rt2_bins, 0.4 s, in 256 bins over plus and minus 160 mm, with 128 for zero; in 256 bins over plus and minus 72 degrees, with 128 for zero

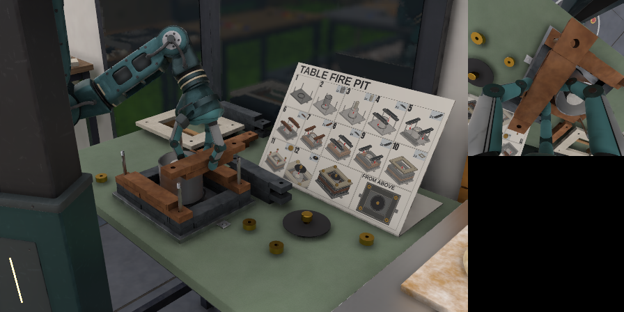R 149 -250 144, 0 0 -100, 55 84 0, 42, tips 0 -34 152, 24 14 151, -24 14 151. Base. Camera -743 -546 603, 87 22 -44, 24 -97 -2

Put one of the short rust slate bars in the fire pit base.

0 125 121 123 127 128 128 208 128 128 128 129 128 128 128 127 128 128 128 128
